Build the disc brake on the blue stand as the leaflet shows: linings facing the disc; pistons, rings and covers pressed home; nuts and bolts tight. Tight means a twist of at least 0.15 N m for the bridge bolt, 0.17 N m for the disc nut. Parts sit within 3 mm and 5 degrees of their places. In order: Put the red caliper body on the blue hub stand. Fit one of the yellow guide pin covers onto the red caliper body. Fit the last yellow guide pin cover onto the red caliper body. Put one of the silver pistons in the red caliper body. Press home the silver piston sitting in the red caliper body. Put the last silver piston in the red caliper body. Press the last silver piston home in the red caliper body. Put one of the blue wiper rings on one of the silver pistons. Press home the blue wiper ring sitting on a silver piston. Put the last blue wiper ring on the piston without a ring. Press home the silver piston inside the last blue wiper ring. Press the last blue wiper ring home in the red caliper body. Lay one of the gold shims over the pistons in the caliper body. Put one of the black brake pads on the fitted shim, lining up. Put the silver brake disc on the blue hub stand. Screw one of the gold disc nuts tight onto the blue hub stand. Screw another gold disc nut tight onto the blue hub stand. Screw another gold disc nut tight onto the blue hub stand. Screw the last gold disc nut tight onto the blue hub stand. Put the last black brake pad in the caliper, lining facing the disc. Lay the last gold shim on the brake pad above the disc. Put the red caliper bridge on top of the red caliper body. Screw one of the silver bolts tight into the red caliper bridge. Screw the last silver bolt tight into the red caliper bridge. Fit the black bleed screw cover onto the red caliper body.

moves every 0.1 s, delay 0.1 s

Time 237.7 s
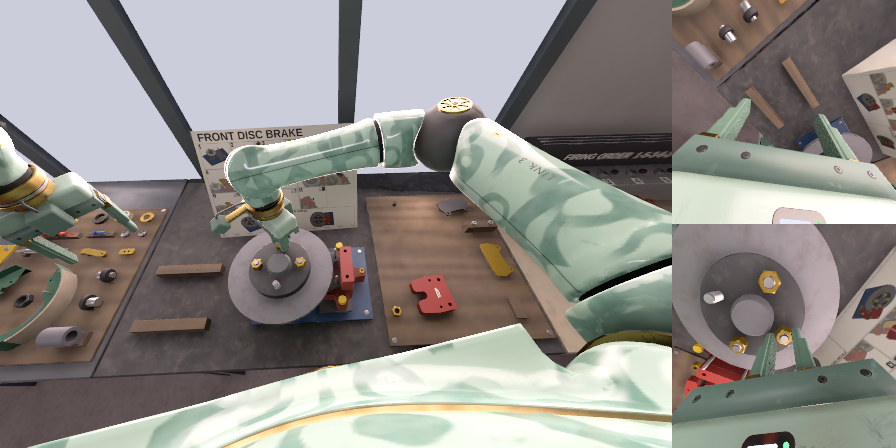C554 R468617318500600501427500568023e540548319 L391594306500600500573500569089e366537237 E488554

R500500499500500500477
hold
R501500499500504500500
R501500499500522499500
R501500499500542499500
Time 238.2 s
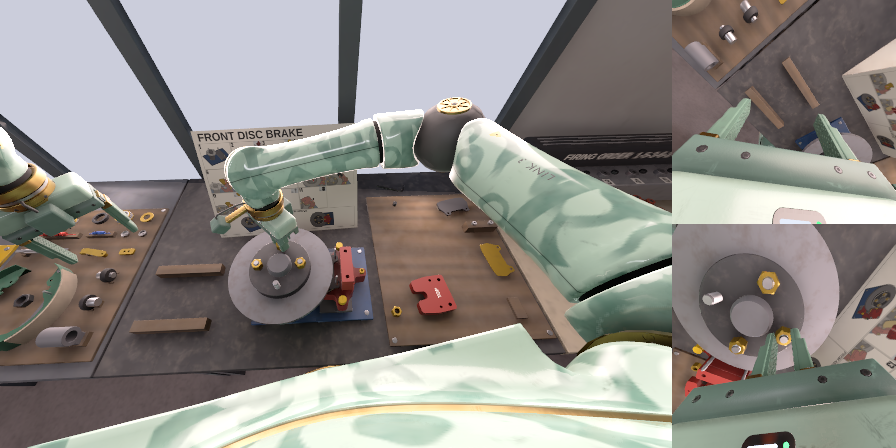C554 R468617318500600501429500570020e540548319 L391594306500600500573500569089e366537237 E488554

R501500499500552500500
R501500499500553500500
R501500499500553499500
R501500499500554499500
R501500499500554499500
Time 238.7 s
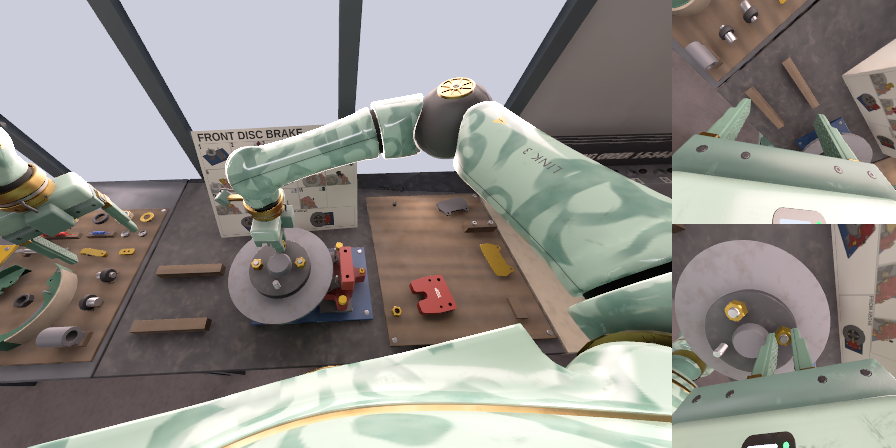C554 R468617318500600501508499600020e538542319 L391594306500600500573500569089e366537237 E488554

R501500499500554499500
R501500499500554499500
R501500499500553499500e492482496
R501500499500553499500
R501500499500554499500
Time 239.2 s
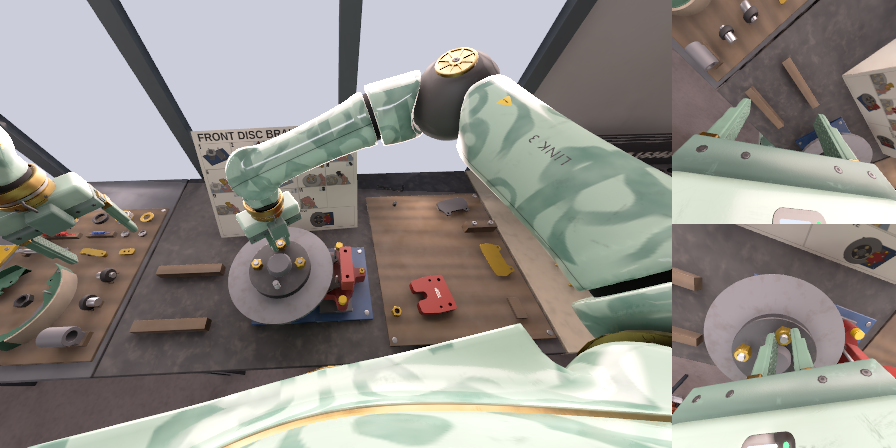C554 R468617318500600501587500549020e535534317 L391594306500600500573500569089e366537237 E488554

R502501499500554499500
R502501499500553499500
R502501499500553498500
R502501499500550498500
R502501499500532498500
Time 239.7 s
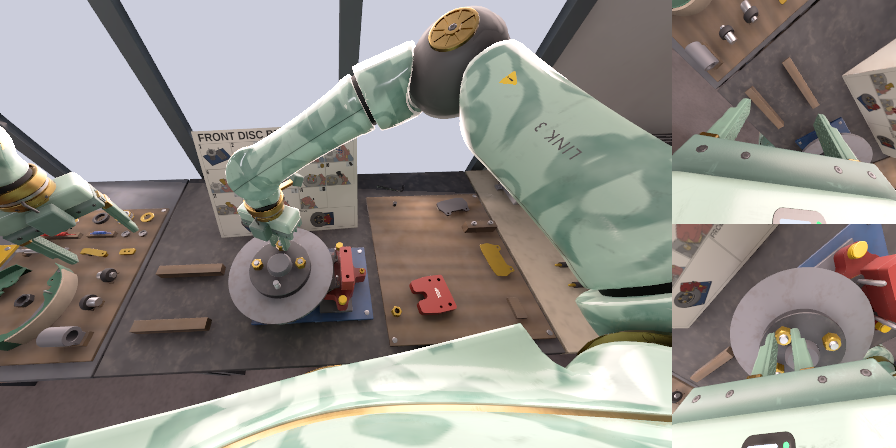C554 R468617319500600501589501455020e531525315 L391594306500600500573500569089e366537238 E488554

R502501499500513499500
hold
hold
R502501499500501499510
R503501499500501499503
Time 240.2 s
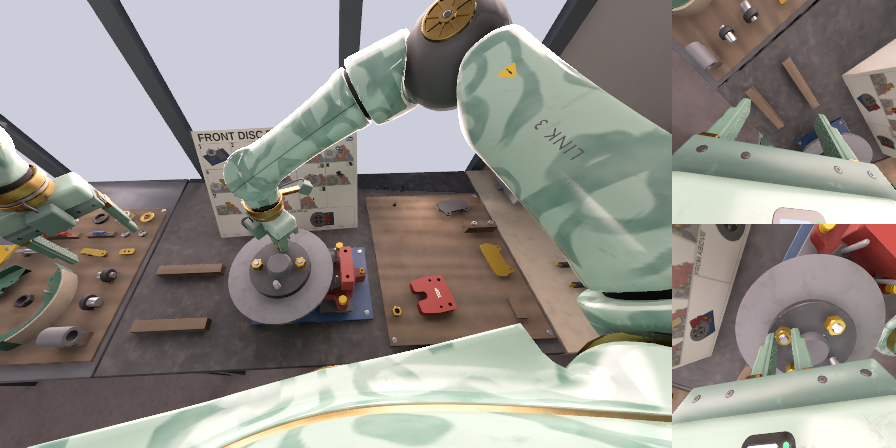C554 R468617318500600501573501432020e529523313 L391594306500600500573500569089e366537237 E488554

hold
R501500499
hold
R501499499500500500500
hold
hold
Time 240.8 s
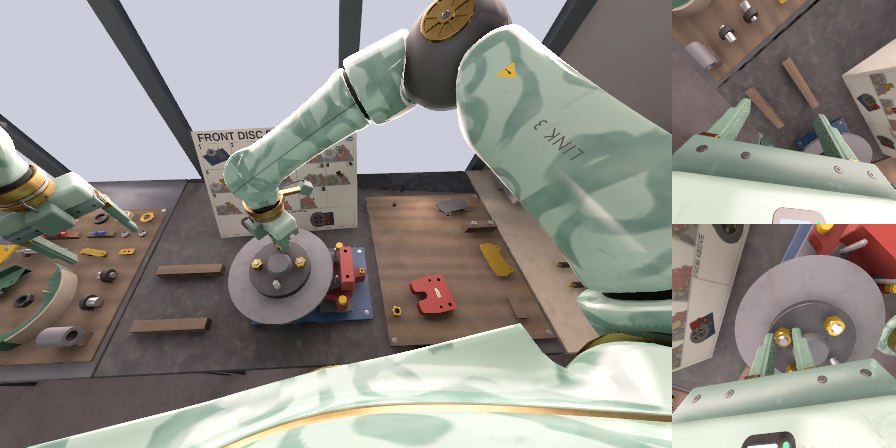C554 R468617318500600501572501431023e529523313 L391594306500600500573500569089e366537237 E488554

hold
R501497498 L501497499
R501490498e505498501 L501490499e501499499
R501483498e508496502 L500483499e501496499
R501480499e508495502 L501483499e502494499
R501489500e507502502 L501490499e501498500
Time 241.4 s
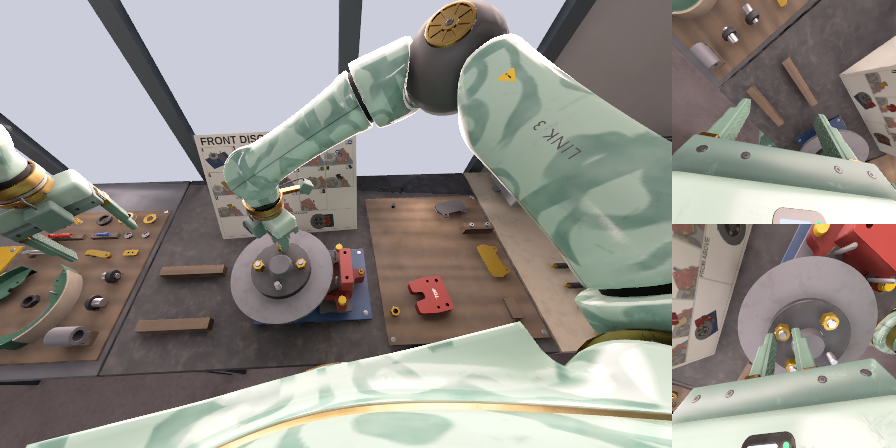C554 R468617319501600501572500431023e530526315 L391593307500600500573500569089e366540238 E488554

Re505505502 Le500501499
hold
hold
hold
hold
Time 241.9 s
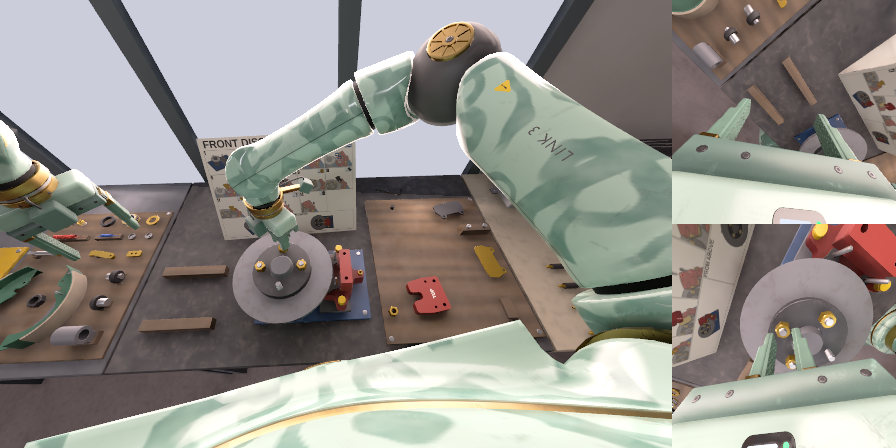C554 R468618320501600501572500431023e532529316 L391594307500600500573500569089e366542239 E488554

R513496494500488500513
R527493487500476500500
R542497481500464501500
R552504476500455501500
R557509474500450500500
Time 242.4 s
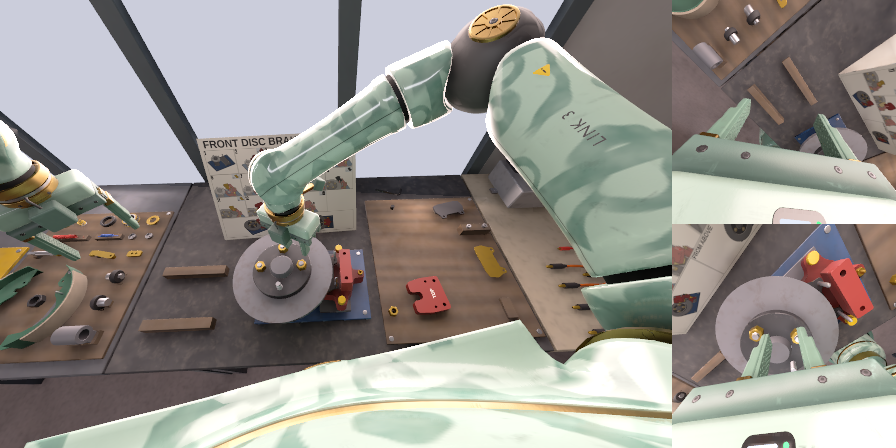C554 R481617314500600502593501464036e542527319 L391594307500600500573500569089e366542239 E488554

R557510473499449500500
R557509473499450500500
R557509473500450500500
R557510473500450499500
R557510474499450499500
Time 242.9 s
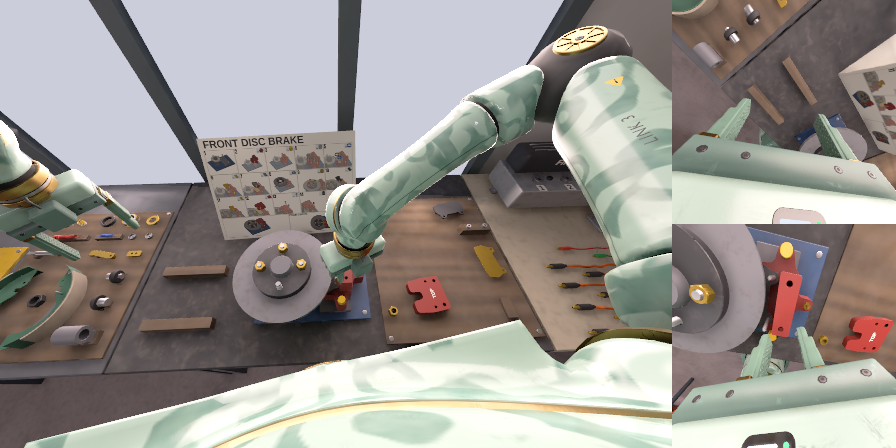C554 R508621302499600501589500545036e569531321 L391594307500600500573500569089e366542239 E488554

R555513475499451500500
R550519476499455500500e554531482
R537528482500467500500e546544480
R524535489500480500500e531547480
R512537495500490499500e514540486
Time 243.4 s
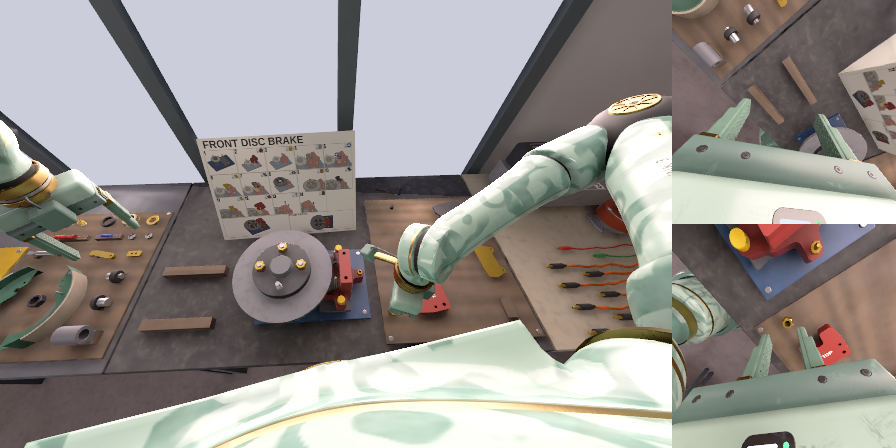C554 R535633289499600500526500597036e595544314 L390594307500600500573500569089e366542239 E488554

R504534498e503531492
R500521499
hold
R500500500
hold
hold
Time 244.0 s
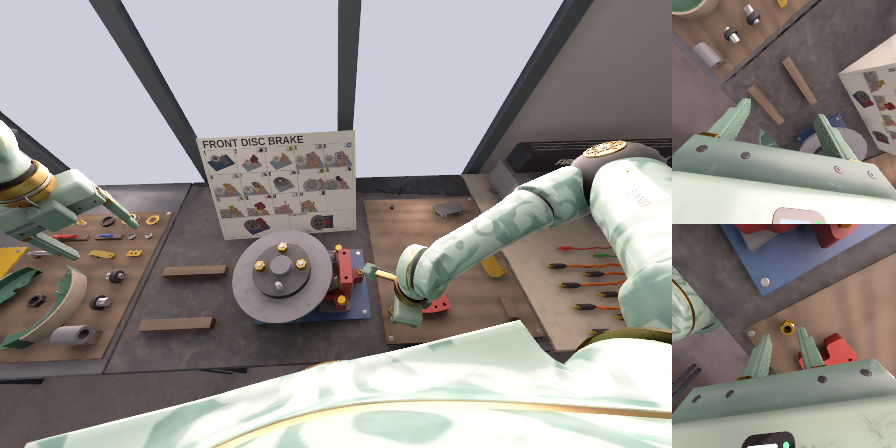C554 R537644288500600500520500598036e599558309 L391594307500600500573500569089e366542239 E488554

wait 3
R501505502501499500500
R501511503
R500514503500499500500
R500513501
R500509501500499500500
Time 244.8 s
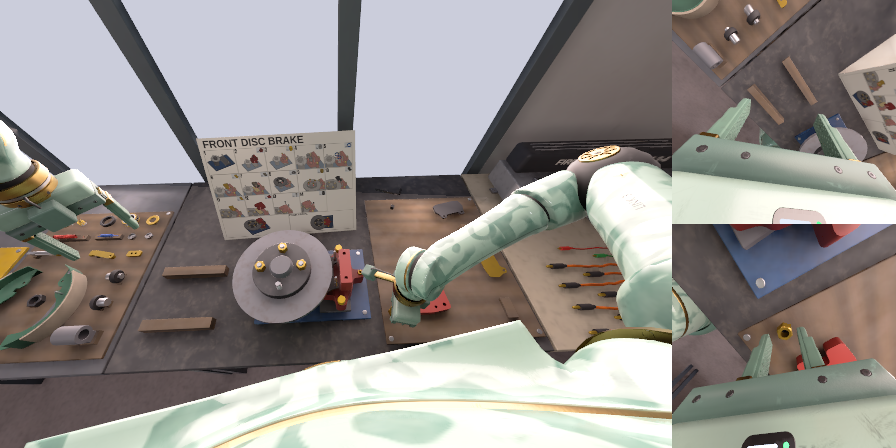C554 R537648289500600500519500598036e598560309 L391594307500600500573500569089e366542239 E488554

R500505500
hold
hold
R500499500500500501464
hold
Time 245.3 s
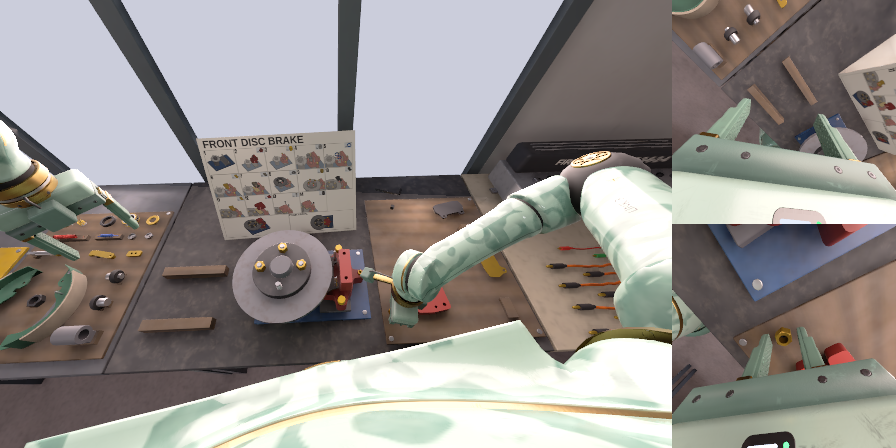C554 R537651290500600500518500598036e598561309 L391594307500600500573500569089e366542239 E488554

hold
hold
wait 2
R501485499
R500469499500499500500
R496462500500493499500
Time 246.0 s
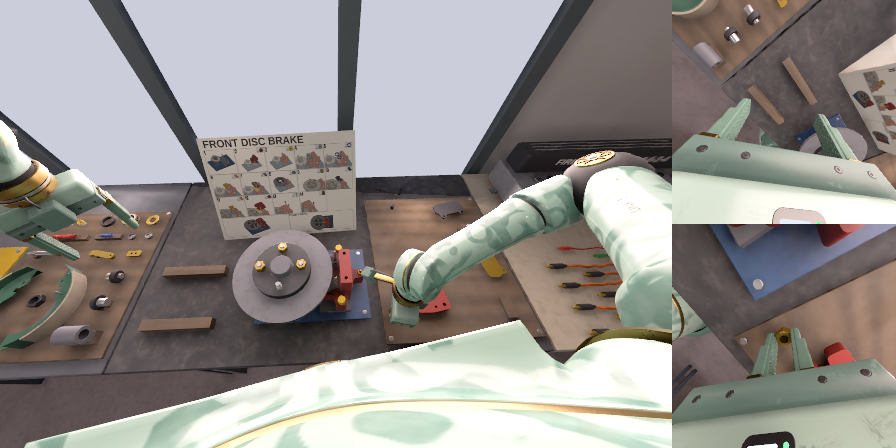C554 R537650290500600500518500598020e599560309 L391594307500600500573500569089e366542239 E488554

R490463501500484499500
R480466502500470500500
R473472502500458500500
R469480503500452500500
R467485503500451501500
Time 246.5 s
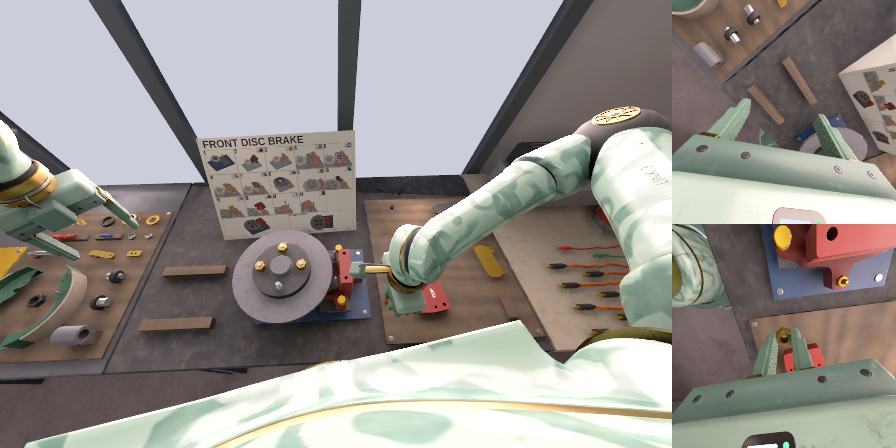C554 R530630290500600500478500597020e592547315 L391594307500600500573500569089e366542239 E488554

R467488503500451501500
R468489503501450501500
R468489503500450501500
R467489503500450501500
R467489503500450501500
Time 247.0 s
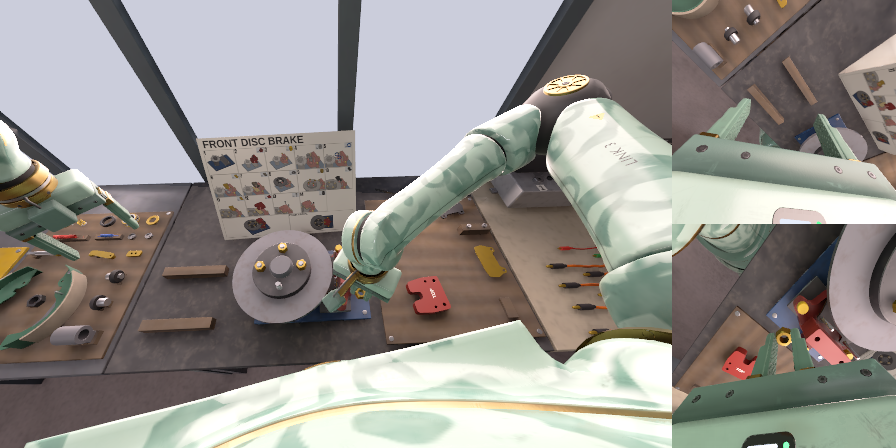C554 R512624292500600500409500542020e573542321 L391594307500600500573500569089e366542239 E488554

R467489503500450501500
R468489503500450501500
R468489503500449501500
R467489503501449501500
R467489503501450501500
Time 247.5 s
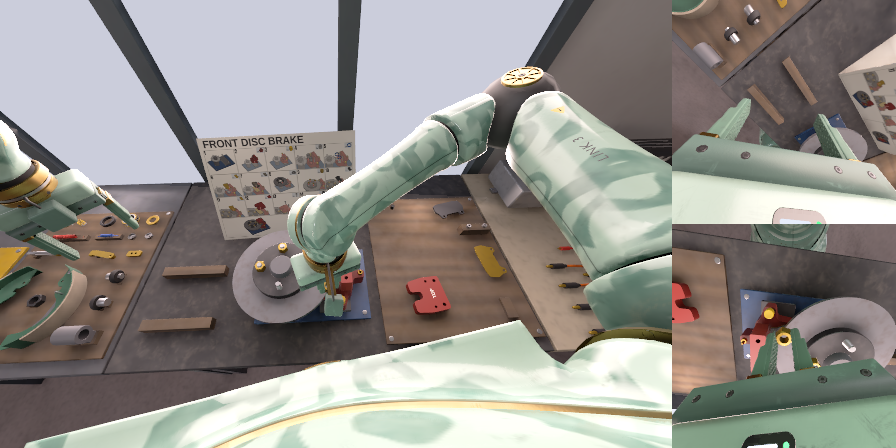C554 R496618293500600500407500462020e558541322 L391594307500600500573500569089e366542239 E488554

R467489503500450501500
R468489503500450501500
R468489503500450501500
R468492503500452501500
R474503502500461500500
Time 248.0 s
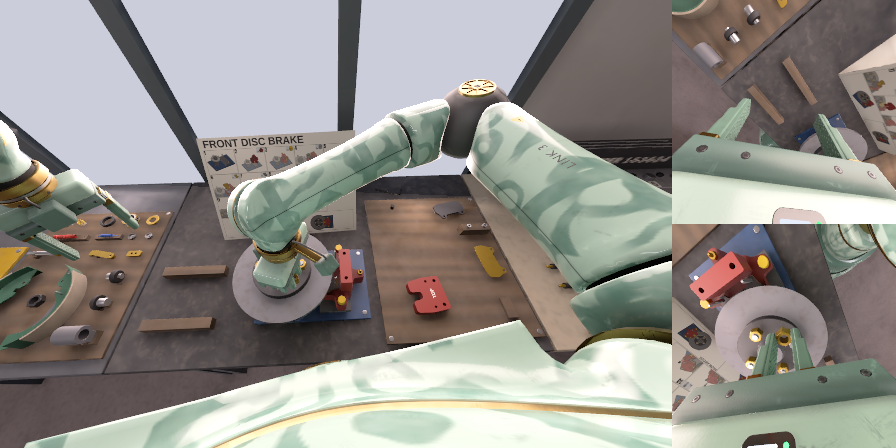C554 R477612295500600500483500401020e544544320 L391594307500600500573500569089e366542239 E488554

R483513502501473501500
R492512501500486501500
hold
hold
hold
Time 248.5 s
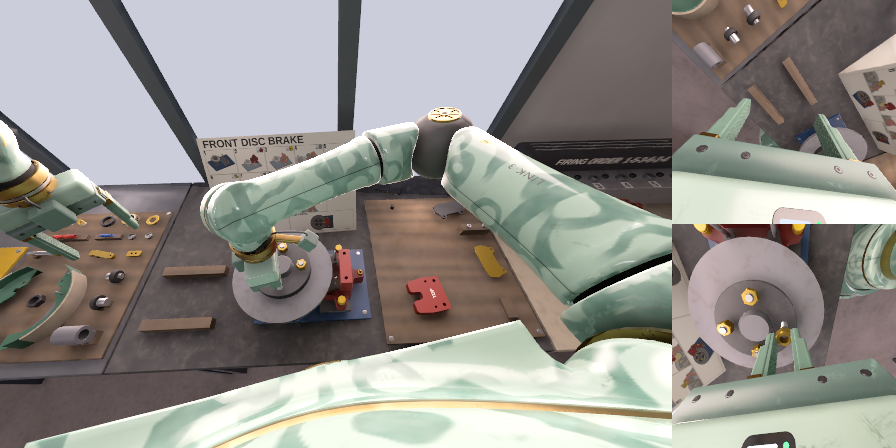C554 R469615296500600500526500403020e538551318 L391594307500600500573500569089e366542239 E488554

hold
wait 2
R500504499501500500500
R500507499502499499500
R500508499
R500507499
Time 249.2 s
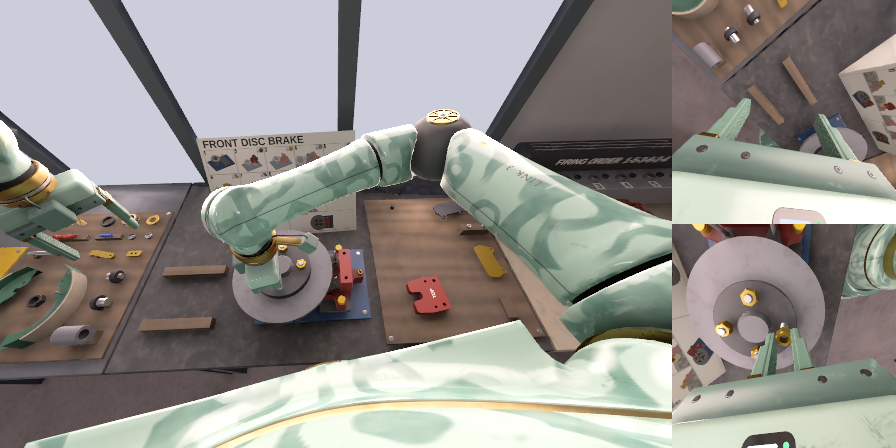C554 R469616296500600501526501403020e537552318 L391594307500600500573500569089e366542239 E488554

R501507499
R501508500
R500509500
R500508500500504500500
R500505499500523501500
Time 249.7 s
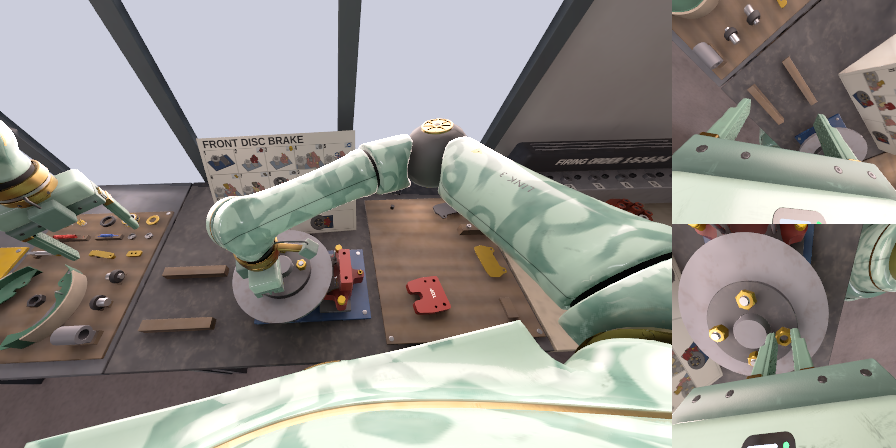C554 R469621296501600502527501404020e537555317 L391594307500600500573500569089e366542239 E488554

R500501499500544501500
R500501499500555500500e498492501
R500501499500558500500
R500501499500558500500
R500501499500558500500
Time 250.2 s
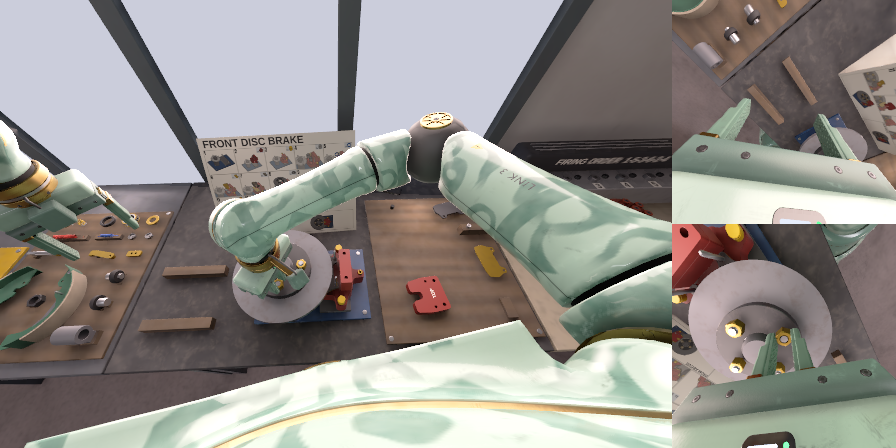C554 R469622296501600501464502407020e536551318 L391594307500600500573500569089e366542239 E488554

R500501499500558500500
R500501499500557500500
R501501499500557500500
R501501499500557499500
R501501499500557499500
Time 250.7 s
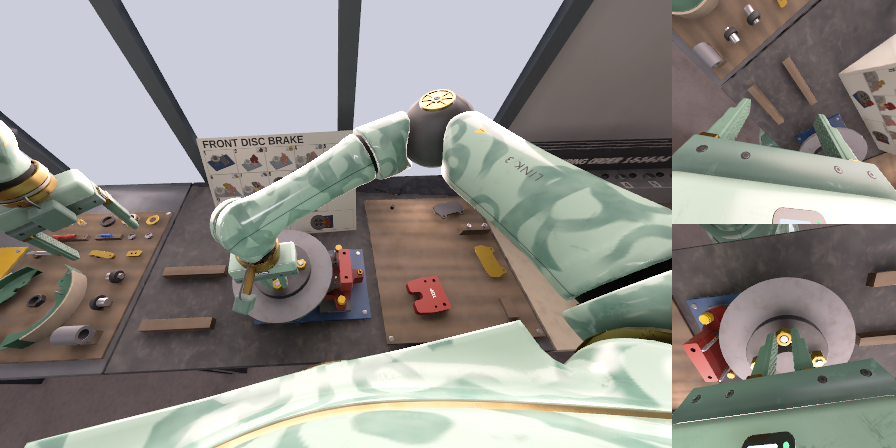C554 R469622296500600501400500495020e534544318 L391594307500600500573500569089e366542239 E488554

R501501499500558500500
R501501499500558499500
R501501499500557499500
R501501499500557499500
R501501499500557499500
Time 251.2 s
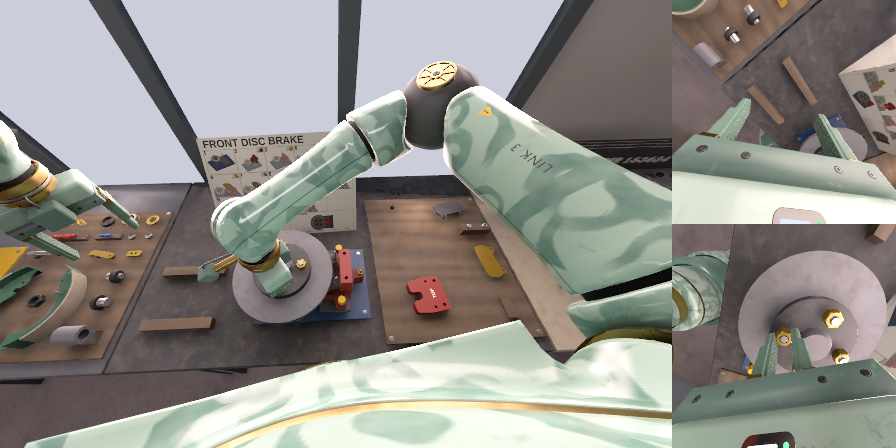C554 R468622296499600501446499584020e531537317 L391594307500600500573500569089e366542239 E488554

R502501499500557499500
R502501498500557499500
R502501498500558499500
R502501498500557499500
R502501498500557499500e495492496
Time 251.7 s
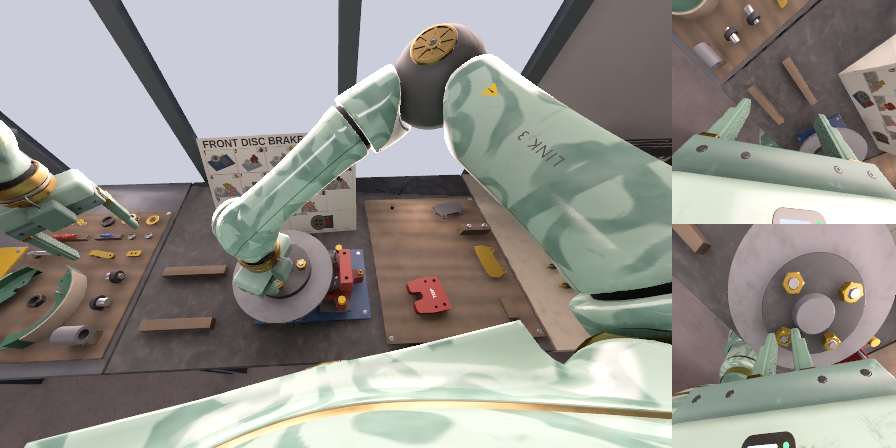C554 R468622296499600502546499589020e527528314 L391594307500600500573500569089e366542239 E488554

R502501498500557499500e498500499
R502501498500557499500e501503501
R502501498500557499500e499502500
R502501498500558499500
R502501498500554499500
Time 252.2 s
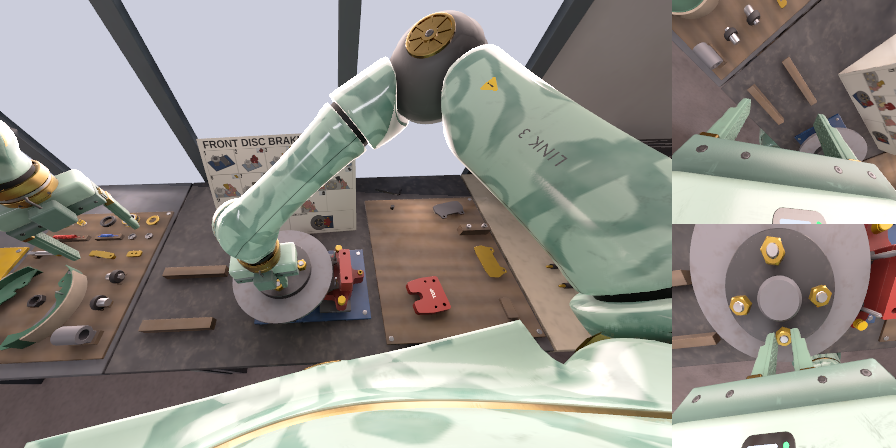C554 R468623297500600502600500505020e526526313 L391594307500600500573500569089e366542239 E488554

R502501498500534499500
hold
hold
R501501498500500499500
hold
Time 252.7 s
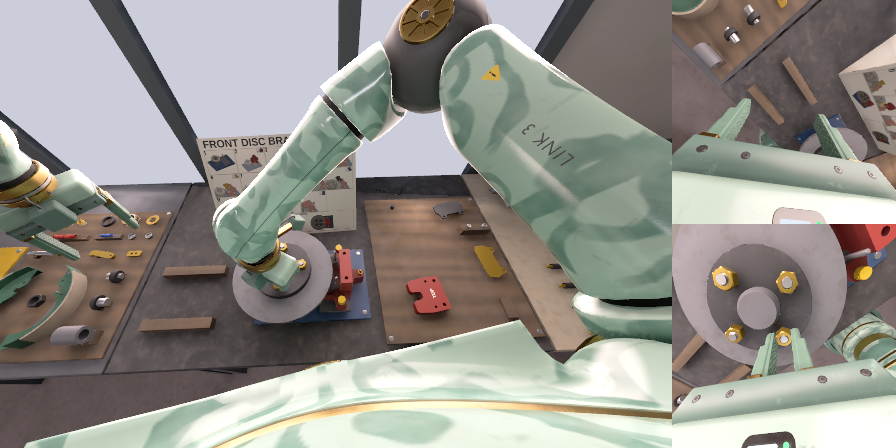C554 R469622297500600502589501455020e523522311 L391594307500600500573500569089e366542239 E488554

hold
R501501498500499500510
hold
hold
hold
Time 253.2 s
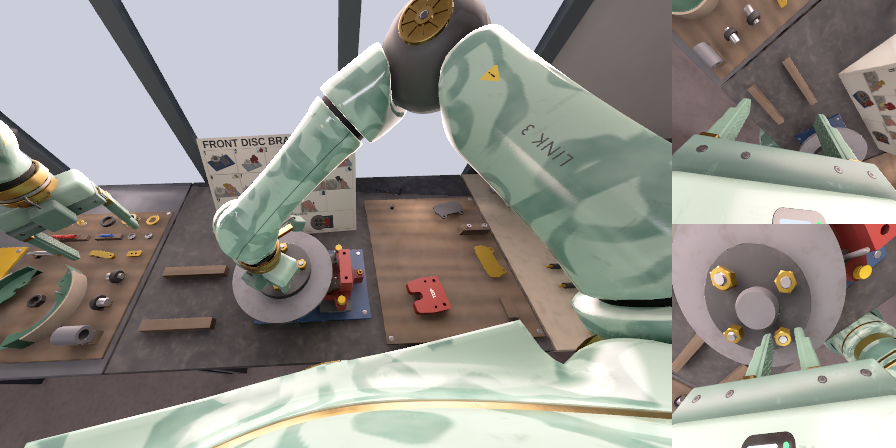C554 R469623296500600502589501455030e523522311 L391594307500600500573500569089e366542239 E488554

R501499500500496500500
R500499499499476500500
R500500499499454500500
R500500500500442500500
R500500500500440500500
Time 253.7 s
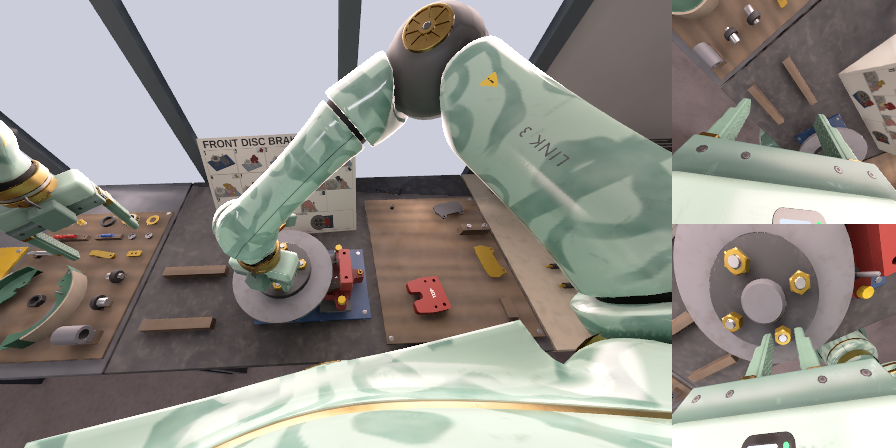C554 R469623296500600502599500487030e525526313 L391594307500600500573500569089e366542239 E488554

R499499500500441500500
R499499500500441501500
R500500500500440501500
R501500499500440500500
R500500499500441500500
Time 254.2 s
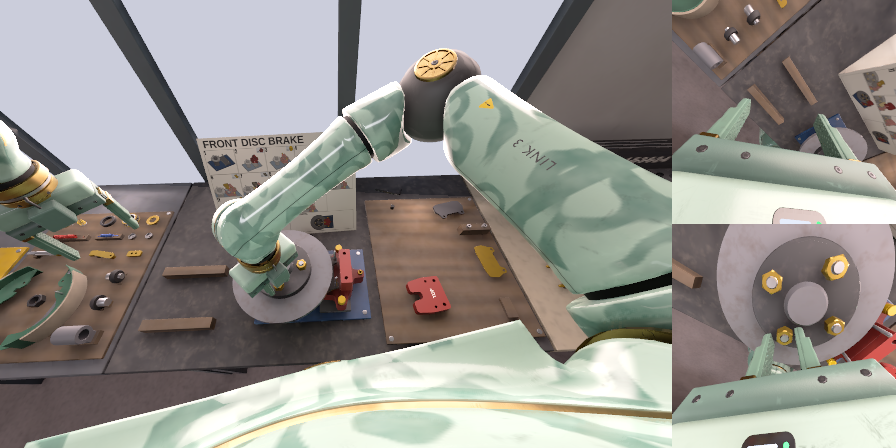C554 R468623296499600502566499575030e531535316 L391594307500600500573500569089e366542239 E488554

R499500500500441500500
R500500500500440500500
R500499499500440500500
R500500499500440501500
R500500500500440500500
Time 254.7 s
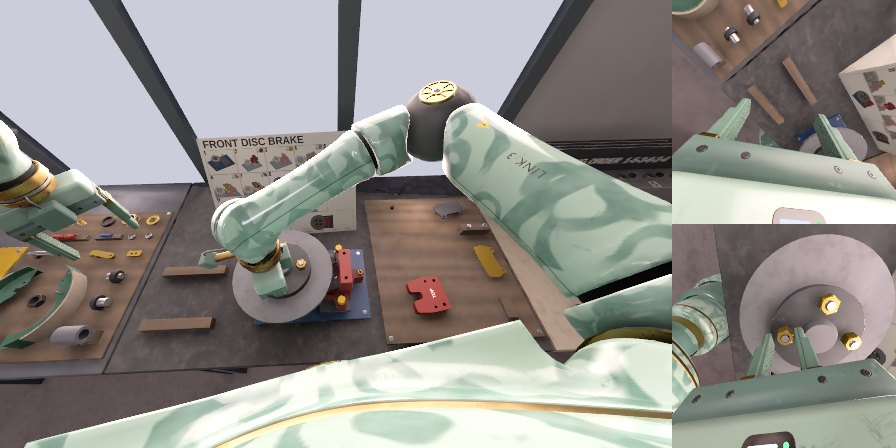C554 R468623296500600501454499589030e534543318 L391594307500600500573500569089e366542239 E488554

R500500500500441500500
R500499500500441500500
R501500499500440501500
R501500499500440501500
R501500500500441500500
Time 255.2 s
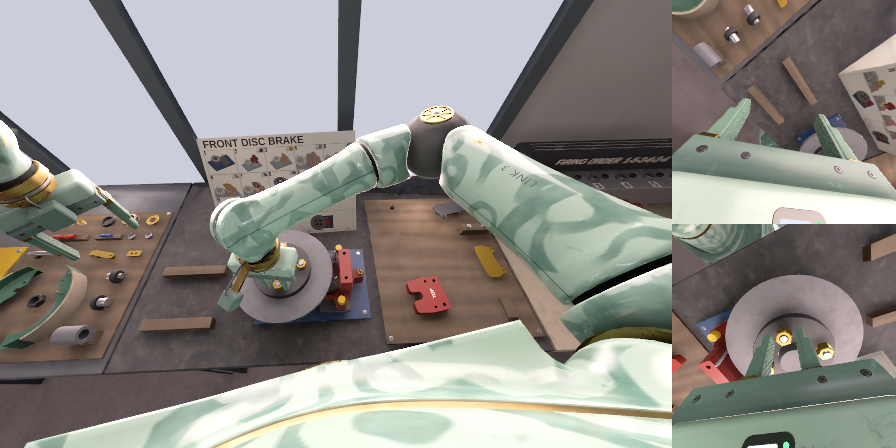C554 R469623296500600500400500500030e536551318 L391594307500600500573500569089e366542239 E488554

R500499500500441500500
R500499500500440501500
R500500500501441501500
R500500500501443500500
R500500500500449500500
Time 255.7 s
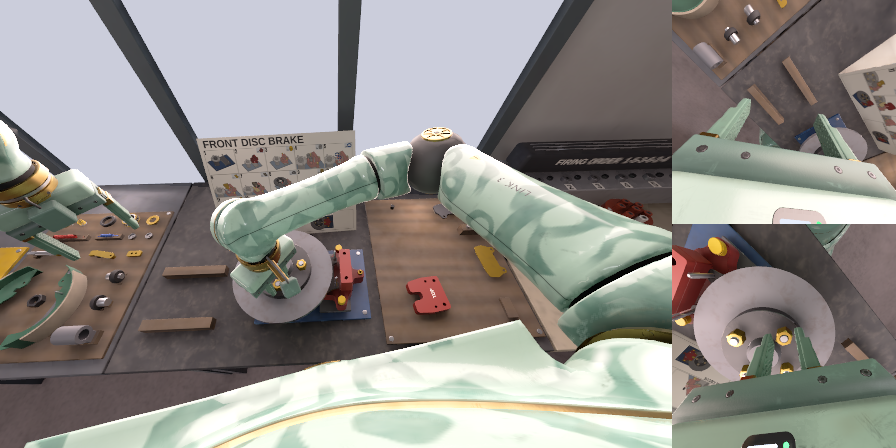C554 R469623296500600501454501411030e538558317 L391594307500600500573500569089e366542239 E488554

R500500500500466500500
R501499500500483500470
hold
R500500500
hold
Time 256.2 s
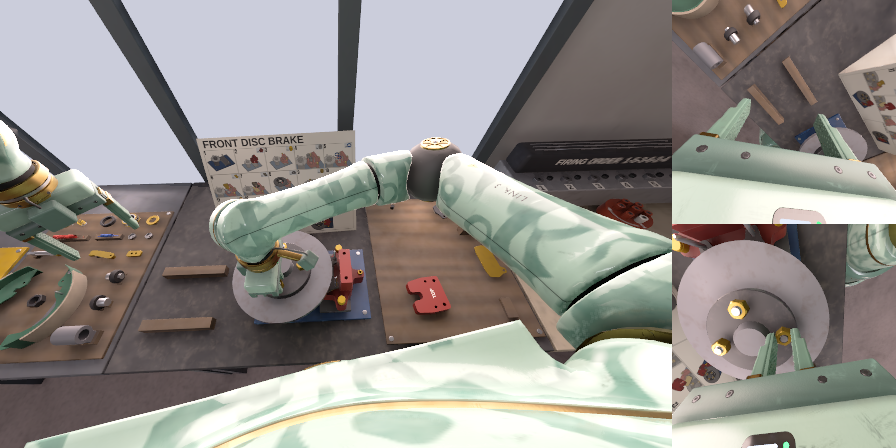C554 R469623296501600501506501400020e538561316 L391594307500600500573500569089e366542239 E488554

R500500500500504500500
R500500500500524500500e500499500
R500500500500546500500
R500500500501557500500
R500500500501559500500
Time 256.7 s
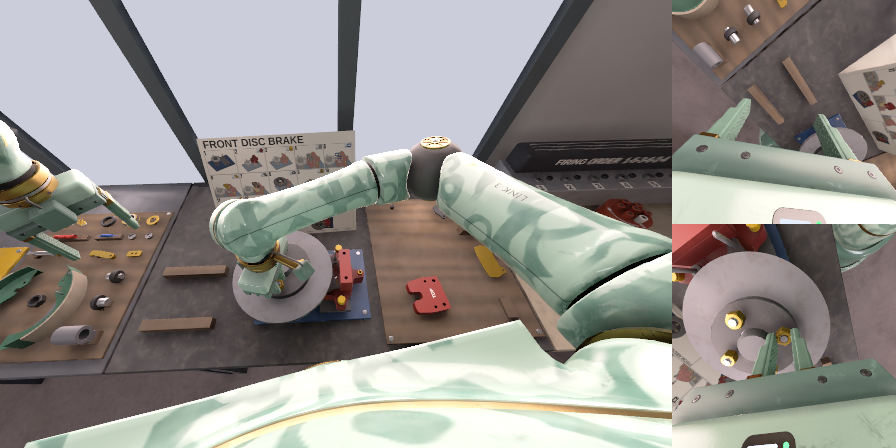C554 R469623296501600501472501404020e538560316 L391594307500600500573500569089e366542239 E488554

R500500500501560500500
R500500500501560500500
R500500500501560500500
R501500500500560500500
R501500500500560500500
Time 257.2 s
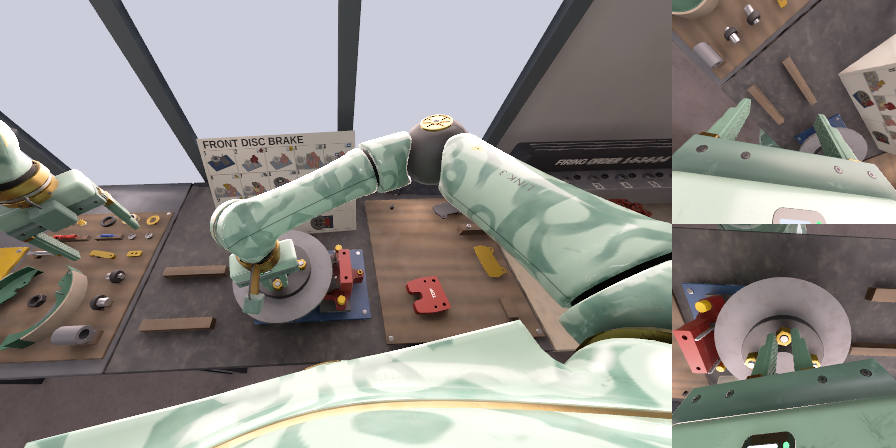C554 R469623296500600501402500480020e536552318 L391594307500600500573500569089e366542239 E488554

R501500500500559499500
R501500500500559499500e496488500
R501500500501560499500
R501500499500560499500
R502500499500559499500
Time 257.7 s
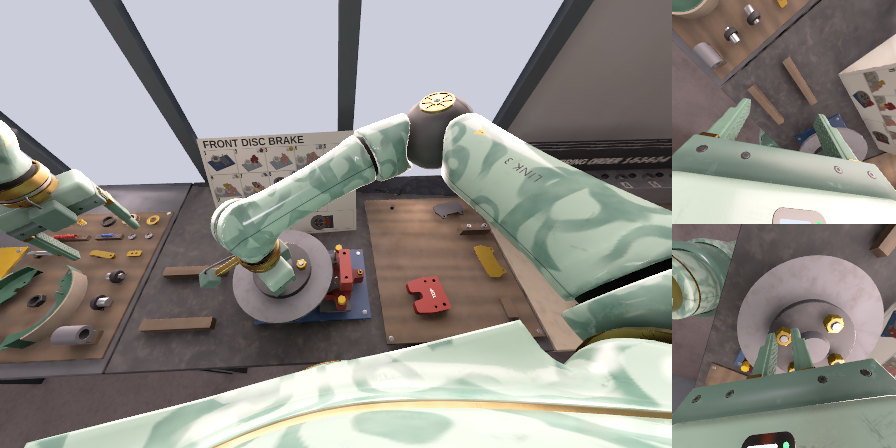C554 R468623296500600501437499578020e534545318 L391594307500600500573500569089e366542239 E488554

R502500499500559499500
R502500499500560499500
R502500499500560499500
R502500498500560499500
R502500498500559499500
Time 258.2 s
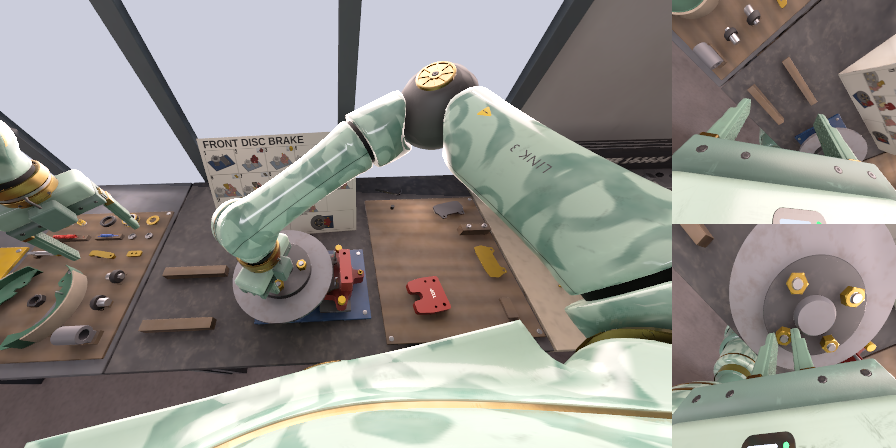C554 R468623296500600501530499595020e531536317 L391594307500600500573500569089e366542239 E488554

R502500498500559499500
R502500498500560499500
R502500497500560499500
R502500497500559499500
R502500497500555499500
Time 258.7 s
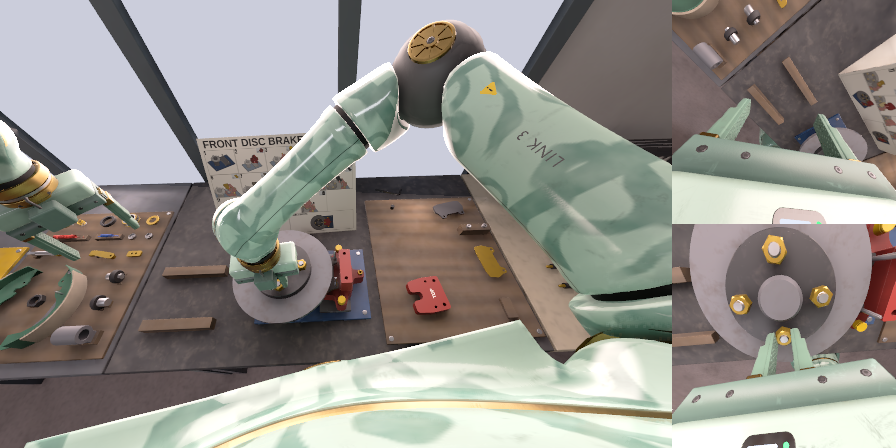C554 R468623297500600502600500507020e526527313 L391594307500600500573500569089e366542239 E488554

R502500497500535499500
R502500497500514499500e499498499
hold
hold
R501500497499499499510
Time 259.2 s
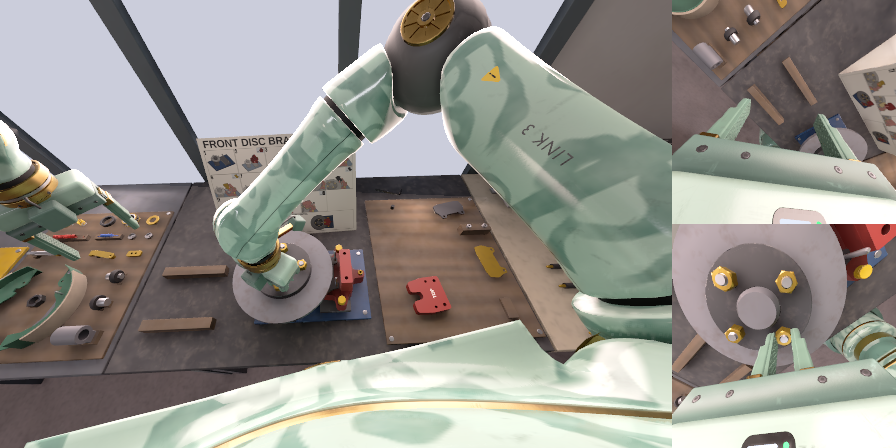C554 R469623296500600502589501454020e524523311 L391594307500600500573500569089e366542239 E488554

hold
hold
hold
R500499500500496500500
R500499500500475500500
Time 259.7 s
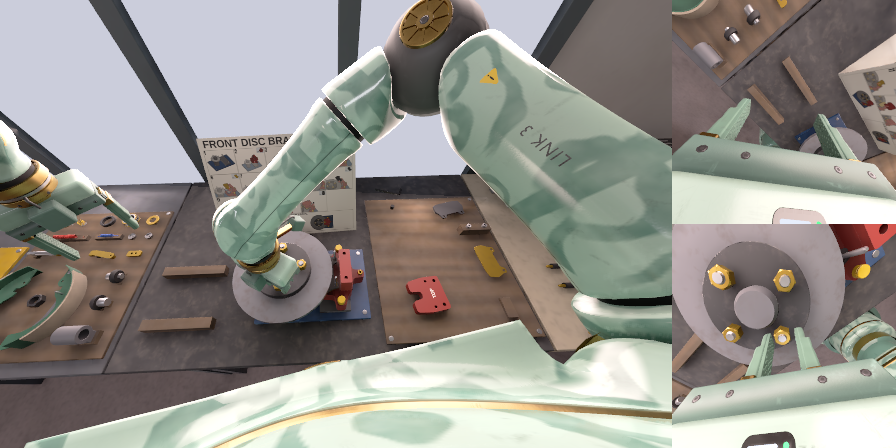C554 R469623296501600501589500455030e524523311 L391594307500600500573500569089e366542239 E488554

R501500499500453501500
R501500500500443501500
R500500500500441500500
R500499500500440500500
R500499500499440500500
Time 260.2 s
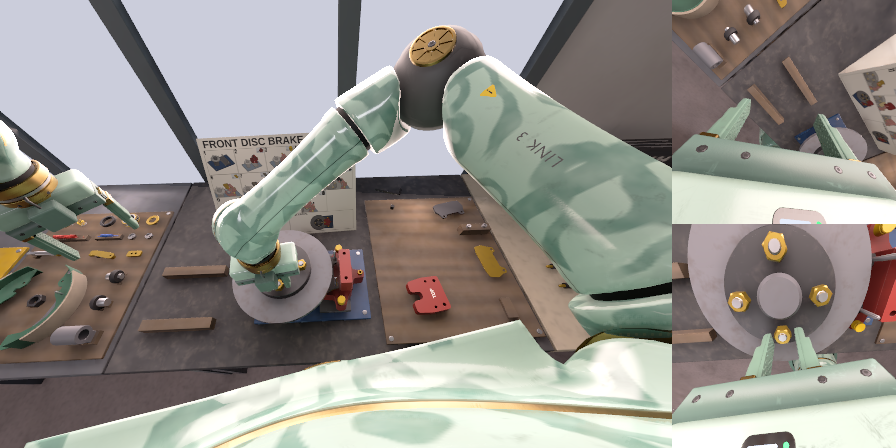C554 R469623296500600501595499530030e528530315 L391594307500600500573500569089e366542239 E488554

R500500500499441500500
R500500500500441500500
R500500500500440500500
R500500500500440500500
R500500500500441500500
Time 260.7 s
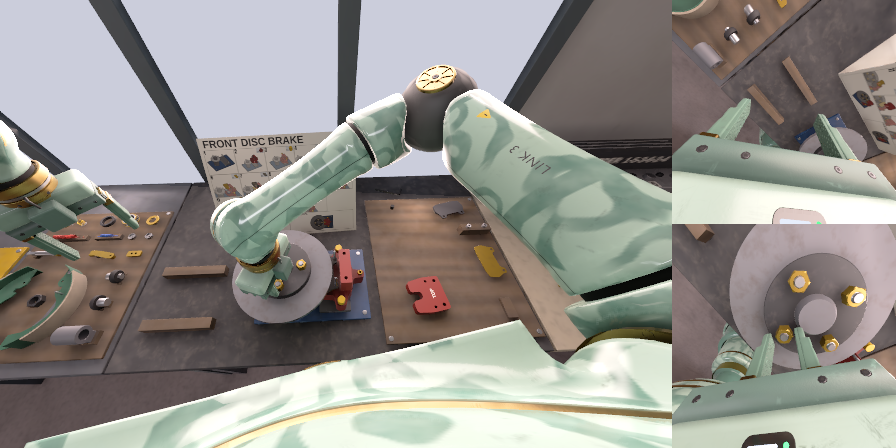C554 R469623296501600501517499599030e532539317 L391594307500600500573500569089e366542239 E488554

R500500499500441501500
R499499500500440501500
R500500500500440500500
R500500500500441500500
R500500500500441500500
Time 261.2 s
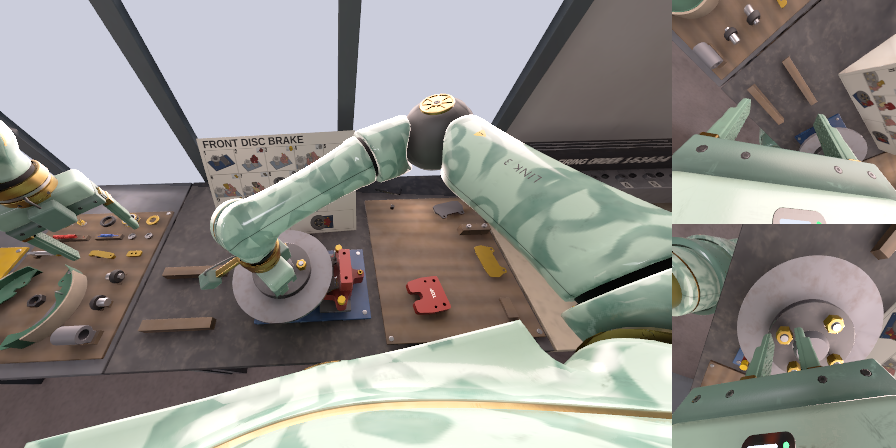C554 R469623296500600501420499560030e535547318 L391594307500600500573500569089e366542239 E488554

R500500500500440500500
R501500499500440500500
R500499500500441500500
R500499500500441500500
R500500500500440500500
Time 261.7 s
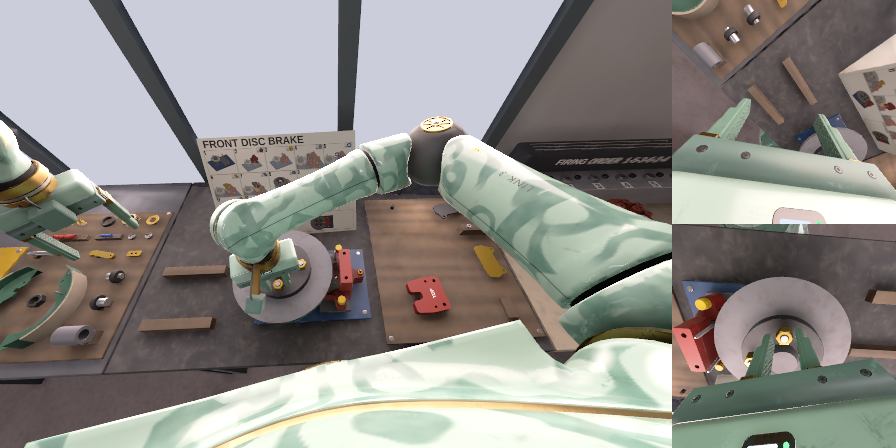C554 R469623296501600501405501467030e537554317 L391594307500600500573500569089e366542239 E488554

R501500499500441500500
R500500499500443500500
R500499500500449500500
R500500500500466500500
R500500500500483500470
